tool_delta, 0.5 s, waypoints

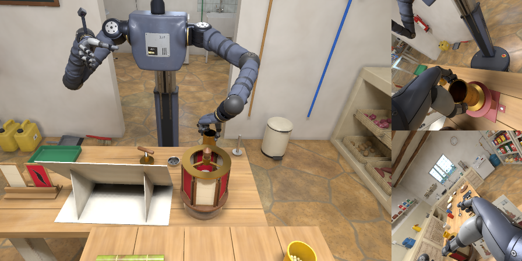R -316 259 835, 90 9 -42, -43 2 -90, 96, tips 15 -12 123, 21 106 124, 4 106 125, -13 107 122, -28 104 102. L 79 596 815, -2 100 -1, 74 1 -67, 51, tips 18 -14 124, 22 -82 125, 6 -79 125, -10 -43 56, -22 -42 51. Camera 787, 2 57 82, 100 -3 0

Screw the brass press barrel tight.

R501498502500500500500 L504502501500501527484t494476495i500518498m501513497r500500500l500500500
